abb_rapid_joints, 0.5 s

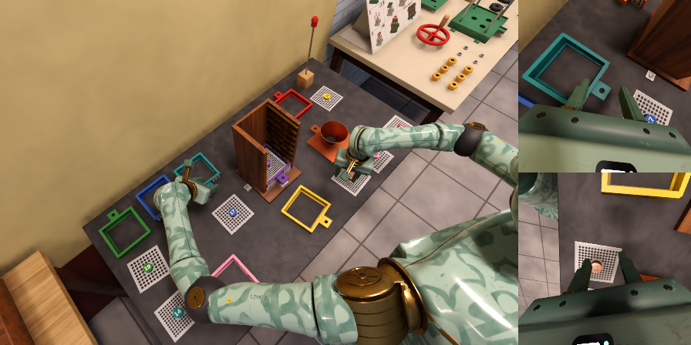R joints 77 8 -83 90 105 -115 -26, 449 23 63, -1 0 -100, 59 81 0, 48. L joints 42 66 -37 69 124 -67 -43, 557 485 58, 47 -43 -77, -68 -73 -1, 54. Torso joints 268. Base. Camera 118 419 895, 45 -12 -88, -28 -96 -1
T_ROB_R: MoveAbsJ [77.0,8.0,-82.8,90.2,105.0,-114.7,-25.7], vmax, fine, tool0;
T_ROB_R: g_MoveTo 48.3;
T_ROB_L: MoveAbsJ [42.1,65.7,-36.7,69.3,123.7,-66.5,-43.2], vmax, fine, tool0;
T_ROB_L: g_MoveTo 53.7;
Set_torso [268.3];
Set_base [0.0,0.0,0.0];

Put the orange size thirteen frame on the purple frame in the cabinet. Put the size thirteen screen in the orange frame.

T_ROB_L: MoveAbsJ [42.1,65.7,-36.7,69.4,123.6,-66.4,-43.2], vmax, fine, tool0;
Set_base [17.4,90.7,-15.3];
